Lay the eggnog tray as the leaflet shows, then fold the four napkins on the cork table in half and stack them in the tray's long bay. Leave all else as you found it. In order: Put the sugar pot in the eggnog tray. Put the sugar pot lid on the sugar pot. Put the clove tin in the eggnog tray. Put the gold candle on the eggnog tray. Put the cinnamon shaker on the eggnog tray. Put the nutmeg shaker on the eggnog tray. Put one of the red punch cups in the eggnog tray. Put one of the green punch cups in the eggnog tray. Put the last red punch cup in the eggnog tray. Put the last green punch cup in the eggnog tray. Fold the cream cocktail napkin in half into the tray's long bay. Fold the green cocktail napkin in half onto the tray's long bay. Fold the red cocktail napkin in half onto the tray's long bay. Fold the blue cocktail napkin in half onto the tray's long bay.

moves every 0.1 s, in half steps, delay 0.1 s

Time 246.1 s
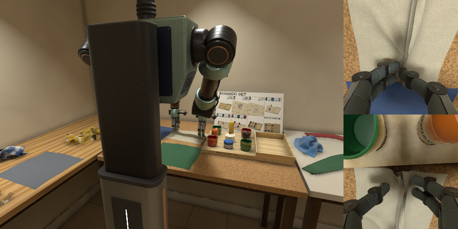C516 R547616550497600502466500406035t500473646i512525646m488525647e535552471 L504616572500600500467500406000t500505646i512491647m488487647e464542505

R499508498500500502500 L499508498
R499508498 L499508498
R500508498 L499508496
R500508498 L499506498
R499506498 L499506498
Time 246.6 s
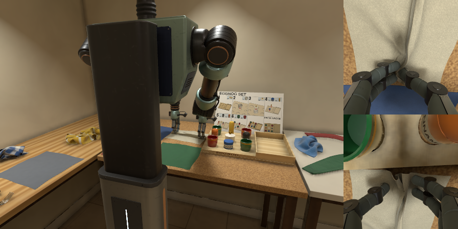C516 R547619550496600501466500406035t500473646i512525646m488525647e536552471 L504619572500600500467500406000t500504646i512492647m488488647e464542505

R499506498 L499508496
R499508498 L499508498
R500506498 L499506498
R500504498 L499504498
hold
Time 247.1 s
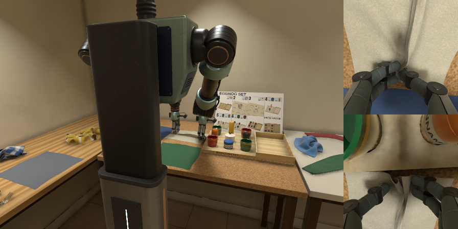C516 R547621550496600501466500406035t500473646i512525646m488525647e537552471 L504621572500600500467500406000t500504645i512492647m488490646e464540507

Ri500500501
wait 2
Rt500491500i500510501m500508500 Lt500500499i500501499m500498500
Rt500483500i500521500m500517500 Lt500518502i500485502m500484502
Rt500476500i500533499m500524500 Lt500533502i500470501m500473502
Rt500473500i500544496m500528500 Lt500537501i500463500m500468501
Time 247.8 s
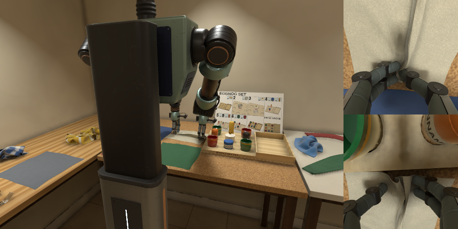C516 R547621550496600501466500406047t500467646i512529647m488531647e537551472 L504621572500600500467500406000t500506645i512491647m488488646e464540507

Rt500481499i500543493m500522499 Lt500533499i500465498m500470500
Rt500487499i500534492 Lt500532495i500470496m500469497
Ri500504500m500509499 Lt500521496i500477496m500472497
Ri500488504m500506499 Lt500507499i500492499m500475497
Rt500497500i500483506 Lt500496501i500504501
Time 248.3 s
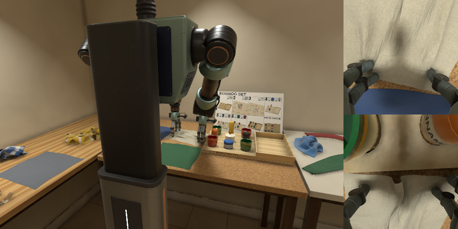C516 R547622550496600501466500406113t500440645i512579641m488560647e537551471 L504621572500600500467500406088t500555644i512446645m488453646e464540507

Ri500488503m500502500 Lt500493502i500508502
Rm500499500 Li500508502m500496500
Ri500498501 Lt500497501i500507502m500507502
Rt500503501i500496501m500495501 Lt500500501m500507503
Rt500508502i500493502m500492502 Lt500491501i500511501m500515503
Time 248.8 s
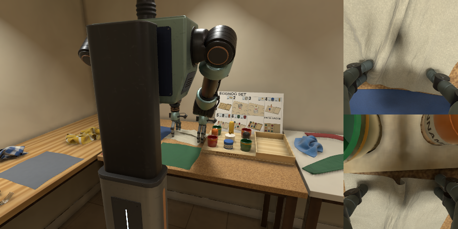C516 R547622550496600501466500406108t500437645i512563646m488562646e537552471 L504621573500600500467500406090t500550645i512448646m488438644e464540507

Rm500493501 Lt500483499i500517500m500518502
Rt500505501i500495501m500496501 Lt500478498i500519499m500519501
Rm500499500 Lt500482498i500516499m500516500
Rt500500499i500498500 Lt500492499i500509499m500512499
Rm500501500 Lt500517501i500487500m500498499
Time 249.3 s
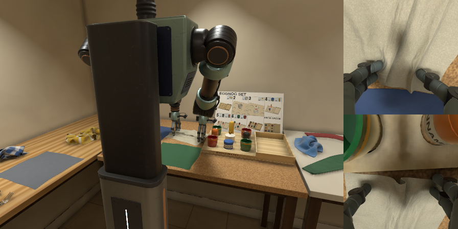C516 R547621550496600501466500406098t500442647i512559647m488556648e537551471 L504621573500600501467501406053t500531644i512466646m488455647e464540507

Rm500501499 Lt500520501i500483500m500494499
Ri500498500 Li500485501m500492500
Li500489500m500492500
Rt500496500i500503500m500505500 L499500498i500491500m500493500
Li500490500m500494500
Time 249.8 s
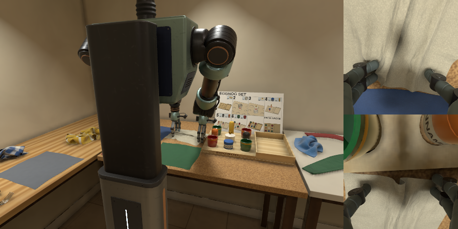C516 R546621550496600501466500406098t500442646i512558647m488557647e537551471 L504621572500600500467500406076t500548645i512457646m488453646e464540507

Ri500504500
Ri500503499 Li500493500
Ri500503499
hold
Ri500501500 Li500497500
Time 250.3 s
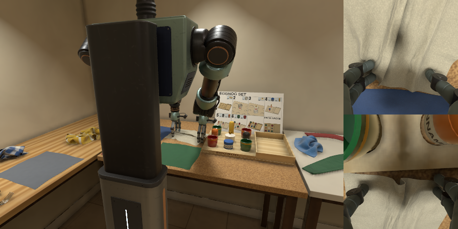C516 R547621550496600501466500406106t500438646i512562647m488561647e537551471 L504621572500600500467500406081t500549645i512450646m488451646e464541506

Ri500499500
Rt500500499m500500499 Li500500501
hold
Li500501500m500497501
Li500501500
Li500501500m500502500
Rt500500501i500499501 Li500501500
Li500502500m500502500
Lm500502500
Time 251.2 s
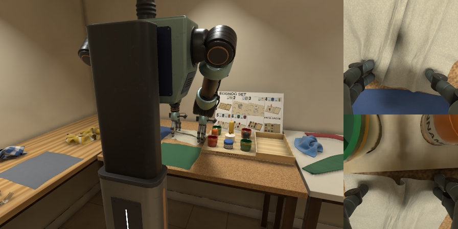C516 R547622550496600501466500406106t500438646i512562647m488561646e537551471 L504621573500600501467501406082t500549645i512450647m488450646e464541507

Ri500498500 Li500502500m500503500
R499496498
R499492498 Li500503500
R499490498 Lm500504501
R499488498i500501500 L498502493
R499490498 Li500503500
R500494500
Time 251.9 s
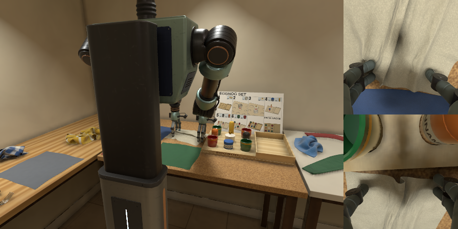C516 R546620550496600501466500406106t500438646i512560647m488561646e536552471 L504621573500600501467501406081t500549645i512452646m488450647e464540507

Li500501500m500504500
Li500499500m500505500
hold
R498496500t500508500i500492500m500490501
R496496501501500502500t500512500i500488500m500487501 Li500498500
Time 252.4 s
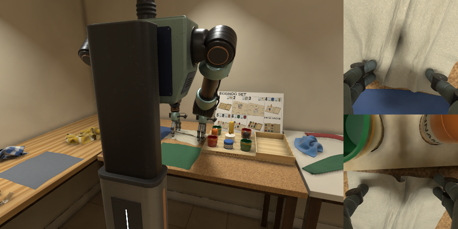C516 R547619550496600501466500406106t500438646i512561647m488561646e536552471 L504621573500600501467501406080t500549645i512453646m488451646e464540507

R493496502 Lm500505500
R495496503501500502500t500507500i500495500m500495500
R493496504501500502500t500497500i500499500m500499500 Lm500506500
R495498503501500502500t500502501i500493500m500494500 Li500498500m500506501
R495502503t500500499i500498500m500499500 Lm500505501
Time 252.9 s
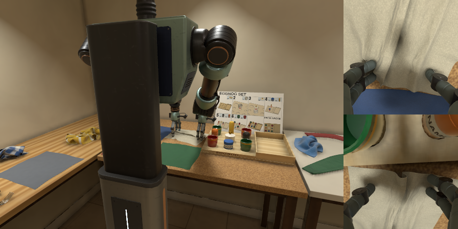C516 R545619552494600502466500406085t500448646i512550647m488549647e536551472 L504621573500600501467501406079t500549645i512453646m488452646e464540507

R496504501500500502500t500501500 L498504493
R496504499t500509499i500494500m500495500
R498506500t500502500i500501500m500501500 L496504493
R500508500 Li500500501
R500506498t500497500 Li500500501
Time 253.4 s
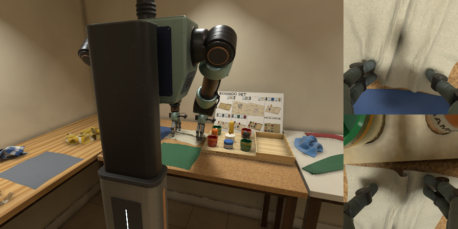C516 R544621552493600502466500406075t500453646i512545647m488545647e537550473 L504621573500600501467501406080t500549645i512452646m488453647e464540507

R500504498 Li500501500
R499506498i500502500 L496506491m500503501
R499508496
Ri500502500
hold
Ri500503501 Li500499500m500503500
